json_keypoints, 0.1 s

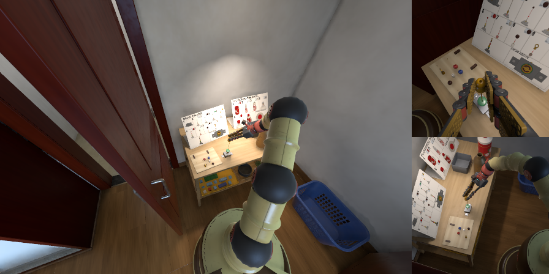R 600 -323 231, 49 50 -71, 72 -70 0, 18. Camera 49 151 1002, 61 -29 -74, -43 -90 0
{"arm": {"points": [540.6, -383.8, 315.8, 585.8, -309.8, 230.6, 613.4, -336.6, 230.7]}}

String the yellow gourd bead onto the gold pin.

{"arm": {"points": [538.5, -386.7, 312.4, 590.1, -318.9, 227.2, 604.8, -333.2, 227.2]}}
